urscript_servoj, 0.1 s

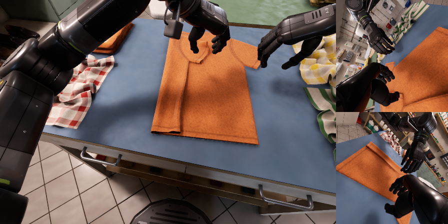R joints 113 55 -88 92 120 -70 -49, 531 -207 960, 14 0 -99, 12 99 2, 35, tips 14 22 124, 21 72 126, 4 72 125, -12 73 122, -27 75 109. L joints 95 20 -62 89 80 -73 -21, 566 -27 965, 31 0 -95, -14 99 -5, 36, tips 15 -21 124, 21 -72 125, 4 -73 125, -13 -73 122, -28 -75 109. Torso joints 172. Base. Head 9 46. Camera 161 11 1239, 55 11 -83, 15 -99 -3
servoj([1.9702, 0.9579, -1.5272, 1.6113, 2.0965, -1.2276, -0.8486]) # right
rq_move(161) # right
set_thumb([0.014, 0.022, 0.124]) # right
set_index([0.021, 0.072, 0.126]) # right
set_middle([0.004, 0.072, 0.125]) # right
set_ring([-0.012, 0.073, 0.122]) # right
set_little([-0.027, 0.075, 0.109]) # right
servoj([1.6505, 0.3574, -1.0761, 1.5613, 1.3923, -1.2733, -0.3748]) # left
rq_move(158) # left
set_thumb([0.015, -0.021, 0.124]) # left
set_index([0.021, -0.072, 0.125]) # left
set_middle([0.004, -0.073, 0.125]) # left
set_ring([-0.013, -0.073, 0.122]) # left
set_little([-0.028, -0.075, 0.109]) # left
set_torso([0.172])
set_base([0.000, 0.000, 0.0000])
set_head([0.1506, 0.7981])

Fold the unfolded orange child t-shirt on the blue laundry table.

servoj([1.9682, 0.9052, -1.5513, 1.4641, 2.1073, -1.2274, -0.9563]) # right
set_thumb([0.015, 0.021, 0.124]) # right
set_ring([-0.012, 0.073, 0.121]) # right
servoj([1.6449, 0.3687, -1.0676, 1.6718, 1.4243, -1.3194, -0.2663]) # left
rq_move(157) # left
set_thumb([0.015, -0.022, 0.124]) # left
set_index([0.021, -0.073, 0.125]) # left
set_ring([-0.013, -0.074, 0.122]) # left
set_base([0.000, 0.000, -0.0002])
set_head([0.1480, 0.7980])
